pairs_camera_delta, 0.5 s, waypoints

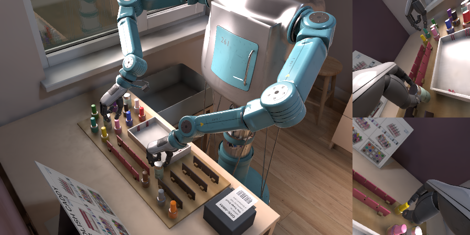R -244 2 1231, -8 79 61, -84 28 -47, 7, tips 15 30 124, 16 62 125, 6 43 74. L -62 161 1122, -5 76 65, 100 5 2, 16, tips 15 -25 124, 15 -66 125, 6 -45 63. Base. Camera 922, 1 -76 -64

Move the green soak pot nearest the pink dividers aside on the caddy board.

R: position x=+70 y=+72 z=-52 grip=+1 thumb thumb_x=+0 thumb_y=+0 thumb_z=+1 index index_x=+0 index_y=+0 index_z=+0 middle middle_x=+0 middle_y=+0 middle_z=+0 | L: position x=+0 y=-8 z=-8 rotation rx=-0.3 ry=-0.9 rz=+0.0 grip=+8 thumb thumb_x=+0 thumb_y=+6 thumb_z=+0 index index_x=+0 index_y=-8 index_z=+0 middle middle_x=+0 middle_y=+1 middle_z=+4 | base forward=+0 left=+0 turn_left=+0.0
